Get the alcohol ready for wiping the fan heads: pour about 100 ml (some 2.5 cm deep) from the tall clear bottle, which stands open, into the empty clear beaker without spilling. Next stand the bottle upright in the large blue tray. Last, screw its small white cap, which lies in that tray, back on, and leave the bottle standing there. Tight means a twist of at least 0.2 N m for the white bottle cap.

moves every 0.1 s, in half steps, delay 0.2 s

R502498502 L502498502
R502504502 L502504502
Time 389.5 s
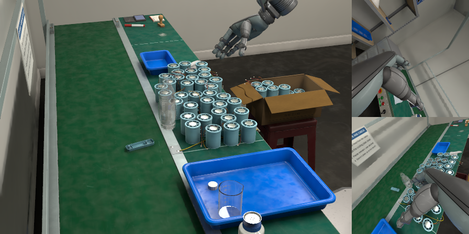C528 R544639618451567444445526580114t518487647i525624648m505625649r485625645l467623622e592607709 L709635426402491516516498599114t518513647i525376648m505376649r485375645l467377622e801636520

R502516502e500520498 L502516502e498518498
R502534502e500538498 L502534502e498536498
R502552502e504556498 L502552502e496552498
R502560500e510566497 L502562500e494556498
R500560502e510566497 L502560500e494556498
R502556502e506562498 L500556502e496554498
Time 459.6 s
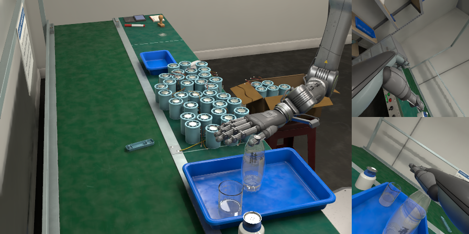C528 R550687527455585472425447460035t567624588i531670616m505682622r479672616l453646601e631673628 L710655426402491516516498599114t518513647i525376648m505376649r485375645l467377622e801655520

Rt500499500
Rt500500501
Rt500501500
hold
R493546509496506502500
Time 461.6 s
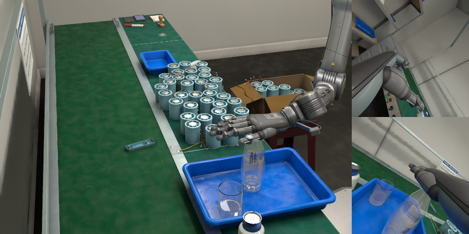C528 R547688530450586489415449486035t568623588i531670616m505682622r479672616l453646601e634671615 L709655426402491516516498599114t518513647i525376648m505376649r485375645l467377622e800656520

R491552517498524506500t498501500
R491552515498524506500
R491552515498524506500t501500500
R493552515498524504500t500500501
R493554517500524504500
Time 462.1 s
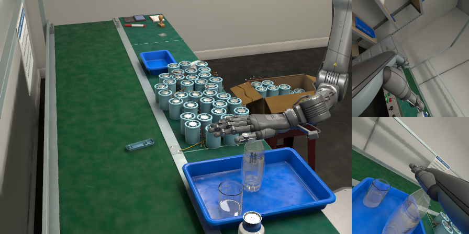C528 R547688531449586495414449499035t566624588i531670616m505682622r479672616l453646601e634670610 L710655426402491516516498599114t518513647i525376648m505376649r485375645l467377622e800656520

R493552515500524504500t499500500
R491552517500524506500
R493552517500524506500
R493552517500524506500
R495552516500524504500
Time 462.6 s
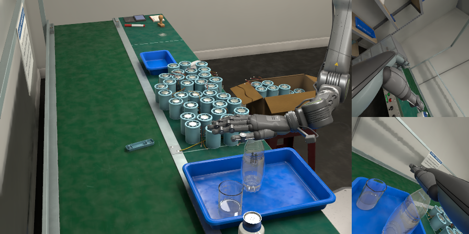C528 R546688532449586504415449512035t566623589i531670616m505682622r479672616l453646601e633668605 L710655426402491516516498599114t518513647i525376648m505376649r485375645l467377622e800656520

R495552516500524504500
R493552517500524506500
R493552517500522506500
hold
hold
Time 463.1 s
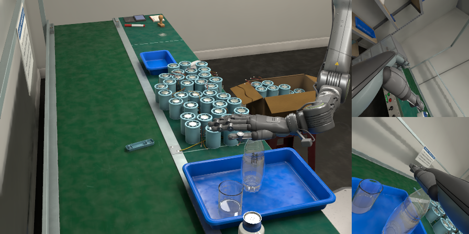C528 R546688533450586510417449523035t566623589i531670616m505682622r479672616l453646601e631665599 L709655426402491516516498599114t518513647i525376648m505376649r485375645l467377622e800656520

hold
hold
R496514506
R495518512
R495504512
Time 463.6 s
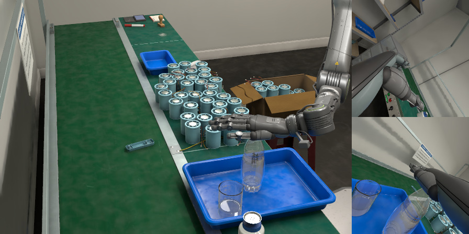C528 R546688534451586512418450526035t566623589i531670616m505682622r479672616l453646601e630665598 L709655426402491516516498599114t518513647i525376648m505376649r485375645l467377622e800656520

R497490514
R501486512
hold
hold
hold
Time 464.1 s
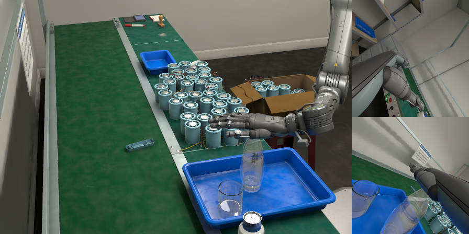C528 R545686535450586513419448527035t566623589i531670616m505682622r479672616l453646601e631666599 L709655426402491516516498599114t518513647i525376648m505376649r485375645l467377622e801656520

hold
hold
hold
hold
R498500504
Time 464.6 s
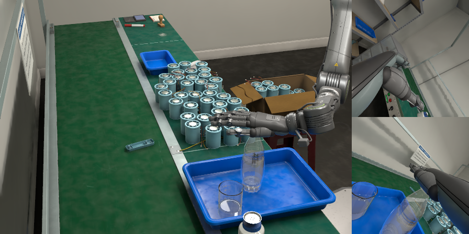C528 R545686535449585513420447527035t566623589i531670616m505682622r479672616l453646601e632666599 L709655426402491516516498599114t518513647i525376648m505376649r485375645l467377622e801655520

hold
hold
R500504498
R500510494
R500518494
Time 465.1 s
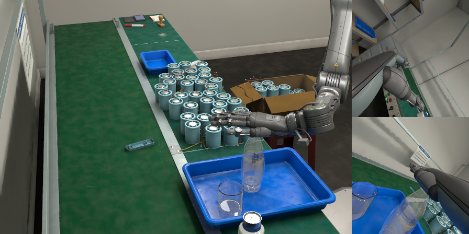C528 R545686535449585513420447527035t566623589i531670616m505682622r479672616l453646601e631666599 L709655426402491516516498599114t518513647i525376648m505376649r485375645l467377622e801655520

R500524500
R500532506
R499542510
R499550510
R497556510
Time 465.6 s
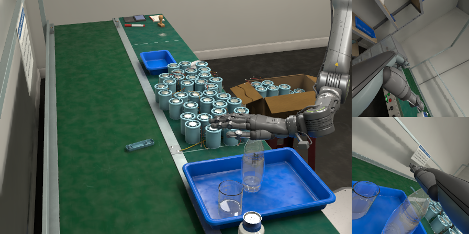C528 R545688534449585512420448528035t566623589i531670616m505682622r479672616l453646601e631665598 L709654426402491516516498599114t518513647i525376648m505376649r485375645l467377622e801655520

R497558512502504502500
R497558514502508502500
R497556514502514504500
R495556516502518506500
R495556518504520506500
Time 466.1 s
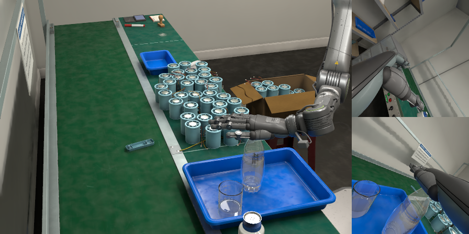C528 R546688534451586513419450529035t566623589i531670616m505682622r479672616l453646601e629664597 L710655426402491516516498599114t518513647i525376648m505376649r485375645l467377622e800655520

R497556518504520506500
R497556518504520506500
R497556518504522506500
R497556518504522506500
R497556518504522506500
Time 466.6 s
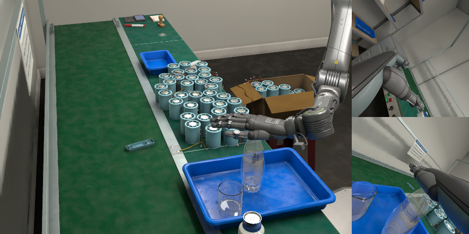C528 R546688535453586518423450539035t566623589i531670616m505682622r479672616l453646601e627662593 L710655426402491516516498599114t518513647i525376648m505376649r485375645l467377622e800656520

R497556518504522506500
R498556520504520506500
R498556520504518506500
R497556518504514506500
hold
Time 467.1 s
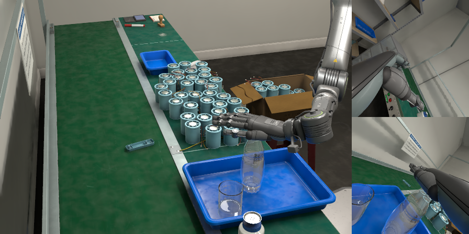C528 R546688536456587524428450548035t566623589i531670616m505682622r479672616l453646601e624659588 L710655426402491516516498599114t518513647i525376648m505376649r485375645l467377622e800656520

hold
hold
R497542518
R497528518
R497508516
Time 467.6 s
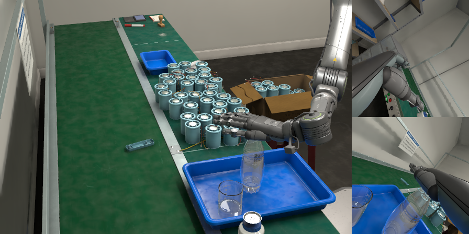C528 R546688536457587525430450551035t566623589i531670616m505682622r479672616l453646601e623658587 L710655426402491516516498599114t518513647i525376648m505376649r485375645l467377622e800656520

R497484514
R501460512
R503432510
R511408513500496506500
R518398519500490504500
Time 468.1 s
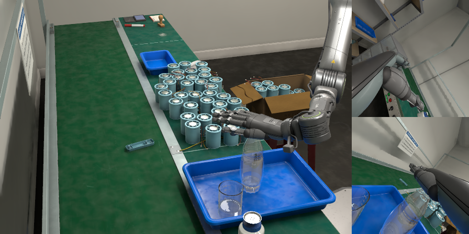C528 R545685538456586527431449551035t566623589i531670616m505682622r479672616l453646601e624659588 L708655426402491516516498599114t518513647i525376648m505376649r485375645l467377622e801656520

R530400530500482502500
R539404539500476500500
R548416546502472500500
R548426548502470500500
R541446541502476502500
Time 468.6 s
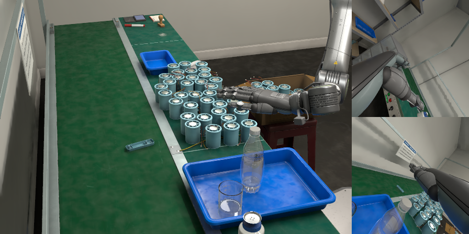C528 R550664542453585522426448543035t566623588i531670616m505682622r479672616l453646601e631663593 L709655426402491516516498599114t518513647i525376648m505376649r485375645l467377622e801655520

R531462532500482502500
R518480519
hold
hold
hold
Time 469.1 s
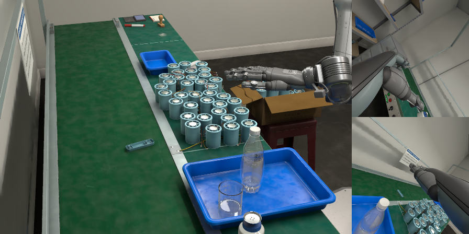C528 R557654548449585515421447532035t566623588i531670616m505682622r479672616l453646601e640667598 L709655426402491516516498599114t518513647i525376648m505376649r485375645l467377622e801655520

hold
hold
hold
hold
hold
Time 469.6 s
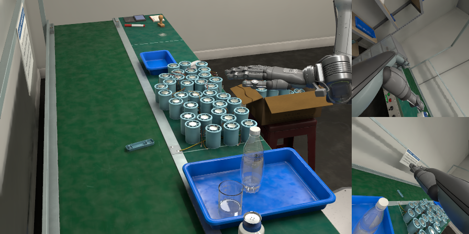C528 R557654548449585516421447532035t566623588i531670616m505682622r479672616l453646601e640667598 L709655426402491516516498599114t518513647i525376648m505376649r485375645l467377622e801655520

hold
hold
hold
hold
hold
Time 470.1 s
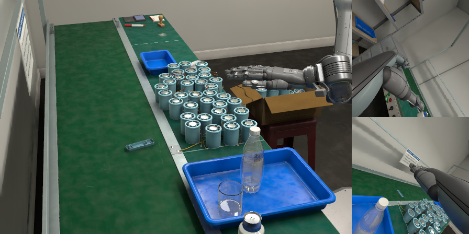C528 R557654548449585516421447532035t566623588i531670616m505682622r479672616l453646601e640667598 L709655426402491516516498599114t518513647i525376648m505376649r485375645l467377622e801655520

hold
hold
hold
hold
hold
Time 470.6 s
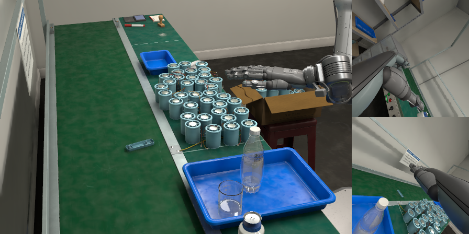C528 R557654548449585516421447532035t566623588i531670616m505682622r479672616l453646601e640667598 L709655426402491516516498599114t518513647i525376648m505376649r485375645l467377622e801655520

done
